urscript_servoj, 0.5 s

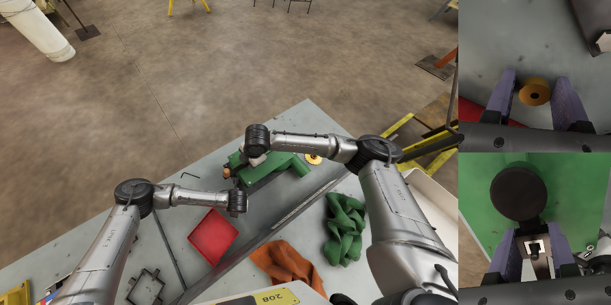R joints 64 38 -81 115 68 -91 -38, 438 -135 174, 0 0 -100, -92 -39 0, 32. L joints 56 9 -107 104 51 -80 83, 289 -51 13, 0 0 -100, -36 -93 0, 42. Torso joints 406. Base. Camera 220 -11 753, 42 -8 -90, -18 -98 0
servoj([1.1152, 0.6675, -1.4158, 2.0019, 1.1944, -1.5947, -0.6663]) # right
rq_move(169) # right
servoj([0.9691, 0.1515, -1.8691, 1.8139, 0.8910, -1.3941, 1.4526]) # left
rq_move(141) # left
set_torso([0.406])
set_base([0.000, 0.000, 0.0000])

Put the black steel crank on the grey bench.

servoj([1.2004, 0.6958, -1.3683, 2.0669, 1.3039, -1.6658, -0.6387]) # right
rq_move(254) # right
servoj([0.9667, 0.1502, -1.8705, 1.8099, 0.8890, -1.3916, 1.4517]) # left
set_torso([0.407])
set_base([0.000, 0.000, -0.0003])
